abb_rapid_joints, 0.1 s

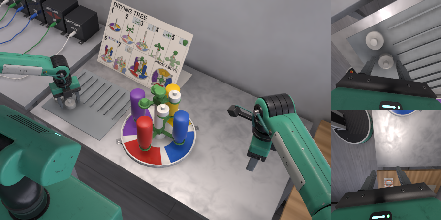R joints 137 57 -125 110 -66 89 125, 513 -331 331, -1 -1 -100, 99 17 -1, 60. L joints 97 67 -121 101 -93 64 91, 537 443 28, 1 -1 -100, 84 -54 1, 62. Torso joints 586. Base. Camera -48 -359 1141, 54 31 -78, 54 -84 4
T_ROB_R: MoveAbsJ [137.1,57.3,-125.3,110.5,-66.2,88.6,125.5], vmax, fine, tool0;
T_ROB_R: g_MoveTo 60.3;
T_ROB_L: MoveAbsJ [96.9,67.3,-121.4,101.1,-92.6,63.9,91.1], vmax, fine, tool0;
T_ROB_L: g_MoveTo 62.3;
Set_torso [585.5];
Set_base [0.0,0.0,0.0];

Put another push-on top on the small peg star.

T_ROB_L: MoveAbsJ [95.9,67.2,-120.8,100.9,-93.1,63.5,91.2], vmax, fine, tool0;
Set_base [0.0,0.1,0.0];
